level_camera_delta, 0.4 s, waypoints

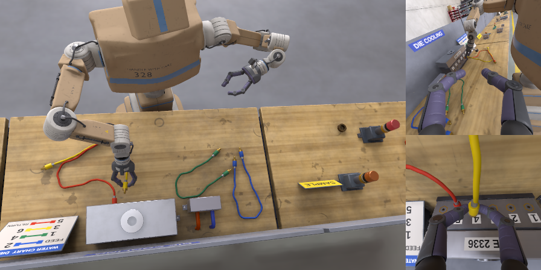R -153 1318 192, 2 85 -53, 100 -2 1, 14, tips 0 -15 145, 0 16 146. L 260 1069 562, -82 25 -51, -46 24 85, 30, tips 0 24 146, 0 -23 147. Base. Camera 1426, 14 94 31, 99 -14 0

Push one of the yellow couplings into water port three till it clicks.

R561537485496488502486t500526485i500460475 L501500500500500500501t500500500i500500500 B500500500
